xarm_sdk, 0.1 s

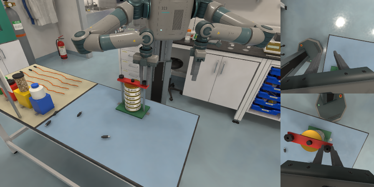R 450 -230 232, 0 0 -100, 47 88 0, 27. L 472 52 269, 0 0 -100, 95 -30 0, 56. Base. Camera 1236 -387 712, -81 14 -57, 15 99 2
right.set_servo_cartesian([449.8, -230.3, 232.3, -179.8, 0.0, 151.9])
right.set_gripper_position(178)
left.set_servo_cartesian([472.0, 52.1, 268.6, -179.7, -0.2, 72.3])
left.set_gripper_position(369)
base.move(0.0, 0.0, 0.0)

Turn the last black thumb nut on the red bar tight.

right.set_servo_cartesian([449.5, -230.8, 231.4, -179.8, 0.0, 143.3])
right.set_gripper_position(0)
left.set_servo_cartesian([472.2, 52.3, 268.6, -179.7, -0.2, 72.3])
base.move(-0.1, 0.0, 0.0)
